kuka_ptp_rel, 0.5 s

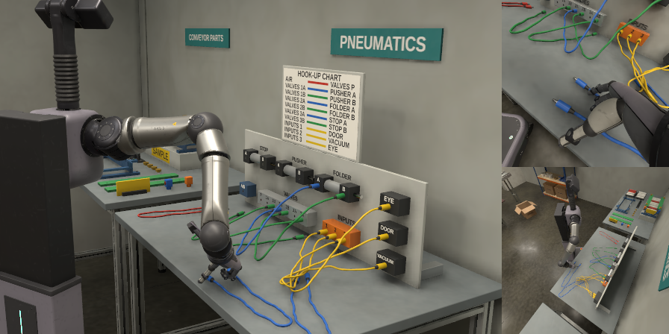R joints 146 73 -91 87 -106 79 61, 54 -502 868, 7 51 -86, 92 -37 -14, 61, tips 13 -10 103, 13 91 103, 6 37 62, -8 34 55. Torso joints 825. Base. Camera -1106 -1274 1488, 84 49 -23, 50 -86 1

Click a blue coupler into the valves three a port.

PTP_REL {A1 1.73, A2 -3.08, A3 -1.57, A4 5.33, A5 9.15, A6 2.25, A7 0.45}
GRIP(26.5)
SET_thumb({thumb_x 0.2, thumb_y 20.5, thumb_z -13.0})
SET_index({index_x 1.0, index_y -26.6, index_z -11.7})
